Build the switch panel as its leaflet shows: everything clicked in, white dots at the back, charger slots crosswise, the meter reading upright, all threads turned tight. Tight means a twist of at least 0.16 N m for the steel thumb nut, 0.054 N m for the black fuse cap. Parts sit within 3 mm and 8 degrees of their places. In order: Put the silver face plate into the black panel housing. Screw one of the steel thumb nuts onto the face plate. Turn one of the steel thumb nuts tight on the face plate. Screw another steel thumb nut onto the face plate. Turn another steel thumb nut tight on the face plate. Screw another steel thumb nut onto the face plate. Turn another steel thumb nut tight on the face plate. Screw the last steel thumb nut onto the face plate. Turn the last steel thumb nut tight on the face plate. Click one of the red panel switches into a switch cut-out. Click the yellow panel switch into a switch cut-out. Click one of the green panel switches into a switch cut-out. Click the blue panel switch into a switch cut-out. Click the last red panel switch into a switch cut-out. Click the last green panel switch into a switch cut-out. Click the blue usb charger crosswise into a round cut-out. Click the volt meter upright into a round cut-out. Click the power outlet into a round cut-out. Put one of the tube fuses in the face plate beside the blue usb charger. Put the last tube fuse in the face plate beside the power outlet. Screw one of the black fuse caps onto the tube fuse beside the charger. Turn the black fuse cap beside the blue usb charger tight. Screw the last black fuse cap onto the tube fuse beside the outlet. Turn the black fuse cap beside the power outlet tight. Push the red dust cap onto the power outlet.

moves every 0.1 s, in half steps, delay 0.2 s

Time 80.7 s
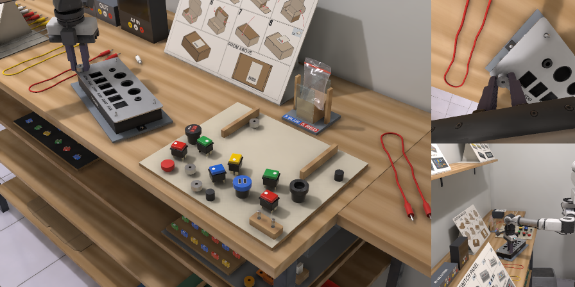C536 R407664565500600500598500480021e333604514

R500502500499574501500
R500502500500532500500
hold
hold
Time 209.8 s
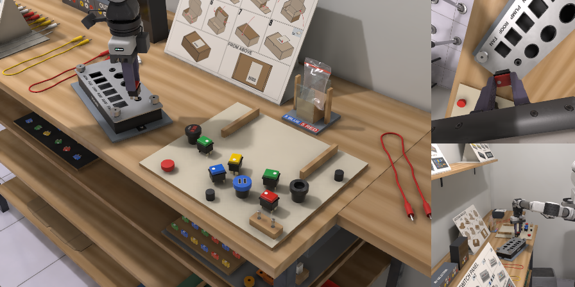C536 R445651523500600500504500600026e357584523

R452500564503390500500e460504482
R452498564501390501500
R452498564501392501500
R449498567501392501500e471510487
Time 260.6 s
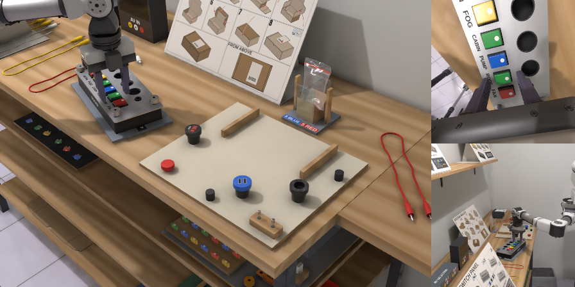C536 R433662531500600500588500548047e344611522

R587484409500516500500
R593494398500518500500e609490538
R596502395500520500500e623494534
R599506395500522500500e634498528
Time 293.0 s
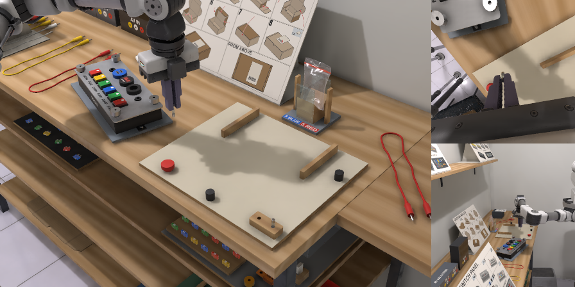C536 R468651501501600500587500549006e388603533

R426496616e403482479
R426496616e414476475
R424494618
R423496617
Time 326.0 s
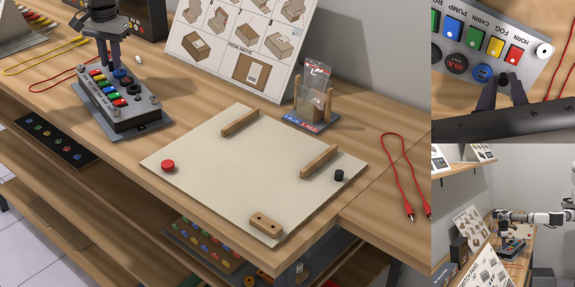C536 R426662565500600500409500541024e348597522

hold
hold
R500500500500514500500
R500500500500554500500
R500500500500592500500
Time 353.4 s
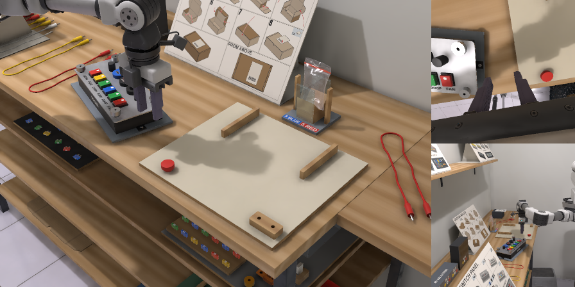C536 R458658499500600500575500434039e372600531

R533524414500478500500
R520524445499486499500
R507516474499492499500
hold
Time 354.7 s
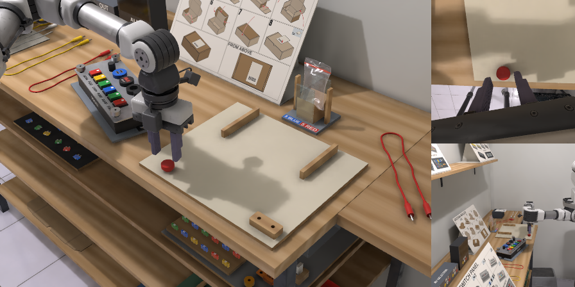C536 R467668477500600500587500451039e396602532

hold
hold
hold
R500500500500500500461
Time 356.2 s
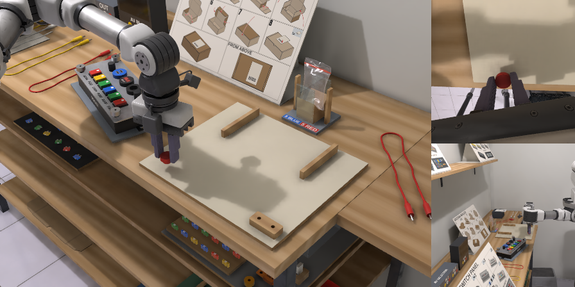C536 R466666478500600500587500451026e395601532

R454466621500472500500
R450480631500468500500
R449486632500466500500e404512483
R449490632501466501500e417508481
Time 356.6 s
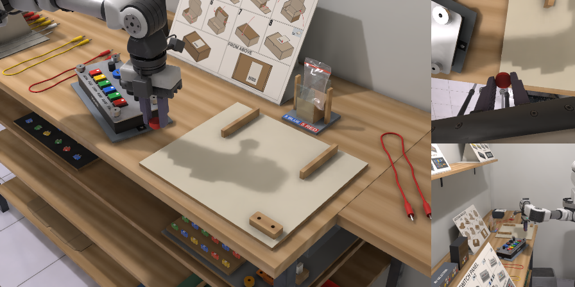C536 R460656495500600500593499463026e378597531

R450494631501468501500
R452498629501470501500
R457506609501476501500
R469516578501484501500
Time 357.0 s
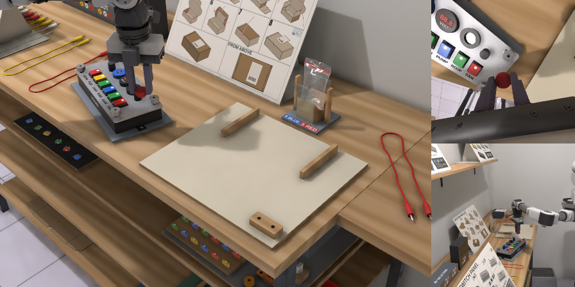C536 R450653522500600499599500486026e360598528

R485516540503492500500
R496510516
hold
hold
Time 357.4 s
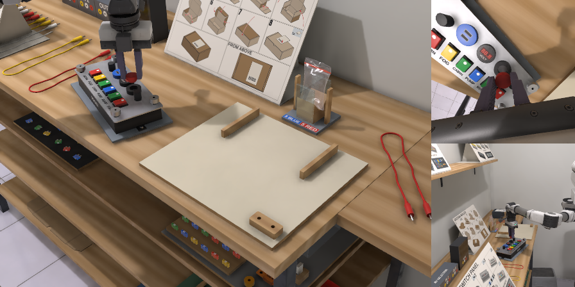C536 R443655538500600500600500498026e355600526

hold
R500510500
R501518501
R500522503
R501520501
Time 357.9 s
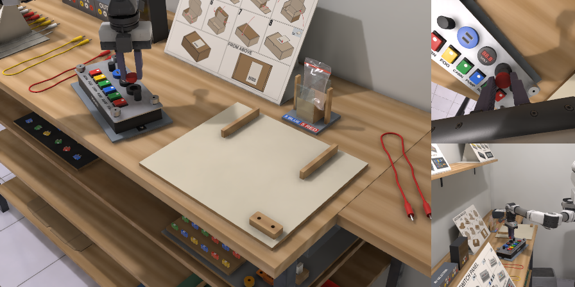C536 R443656539500600501600500499026e354600526

R500520500
R500522500
R500522500
R500522500
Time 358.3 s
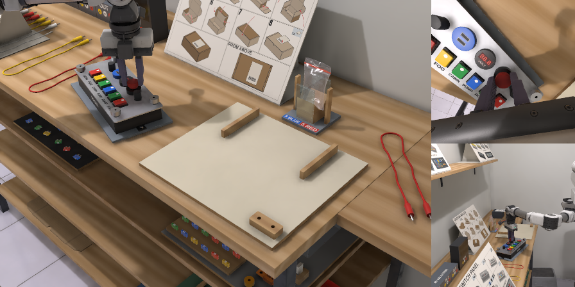C536 R443661539500600500600500499026e355602526

hold
hold
R499508501
R500498500
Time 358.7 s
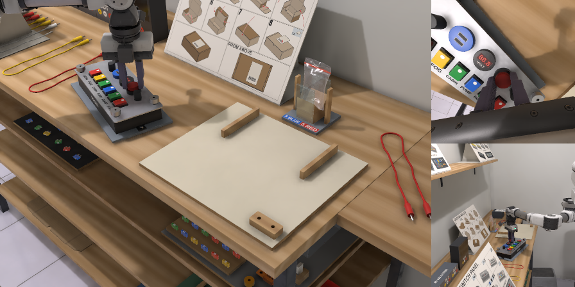C536 R443662539500600501600500499026e355603526

R500496500
R500494500
hold
hold
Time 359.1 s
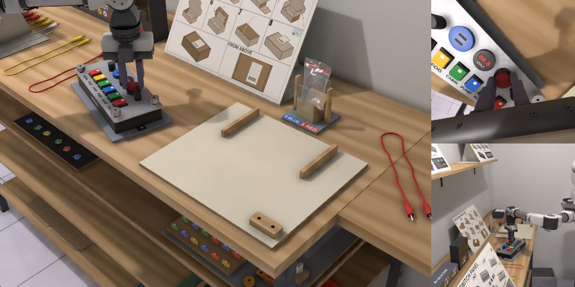C536 R443662539500600500600500499026e355603526

R500494500500500500518
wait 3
R500500500
hold
R500484500
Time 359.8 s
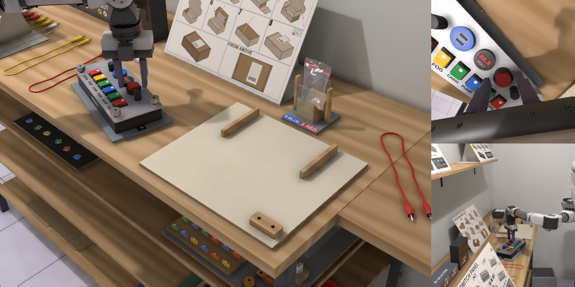C536 R443661539500600500600500499044e355603526

R500452500
R500412500
R501380501
R501376499
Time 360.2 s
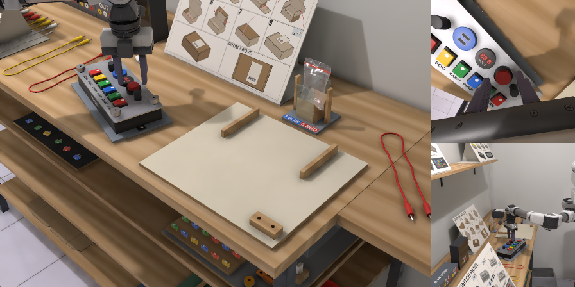C536 R443658539500600500600500499044e355601526

R501398499
R501438499
R500474500
R500494500
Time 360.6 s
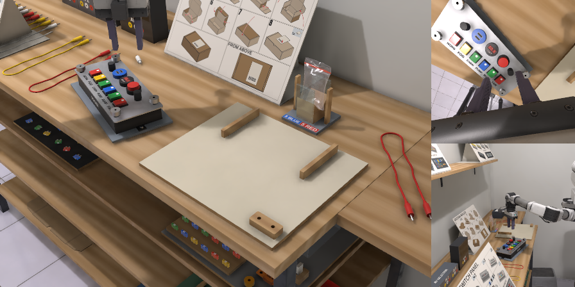C536 R443635539500600501600500499044e356590524

hold
R500500500499500499500
R500502500
hold
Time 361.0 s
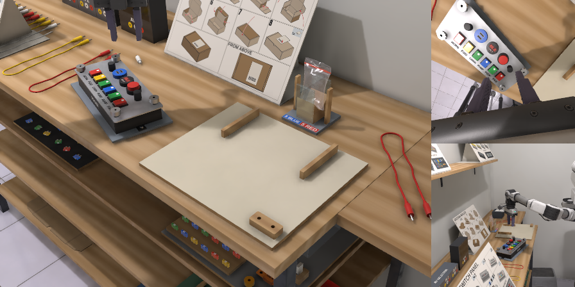C536 R443631539500600500600500499044e356588524

hold
hold
hold
hold
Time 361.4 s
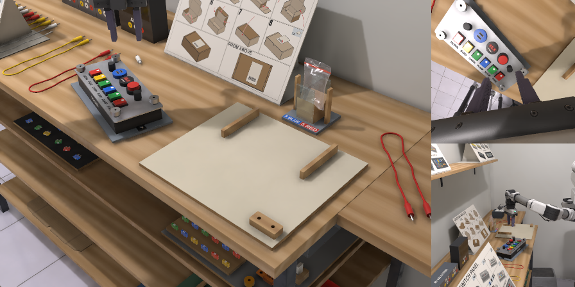C536 R443632539500600500600500499044e356588524

hold
hold
hold
hold
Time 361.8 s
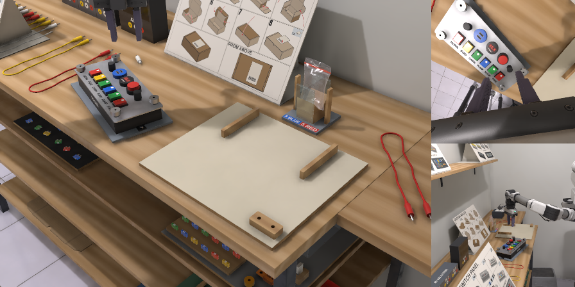C536 R443632539500600500600500499044e356588524

done
